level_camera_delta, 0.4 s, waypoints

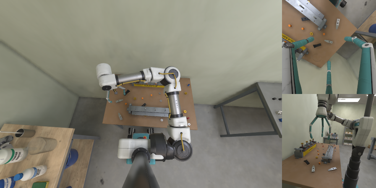R -201 750 336, 0 100 0, -100 0 -7, 123, tips 0 -67 200, 59 34 200, -59 34 200. Base. Camera 1030, 0 91 41, 100 0 0

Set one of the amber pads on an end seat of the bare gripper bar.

R511555503500492499466t500518500i484491500m516491500
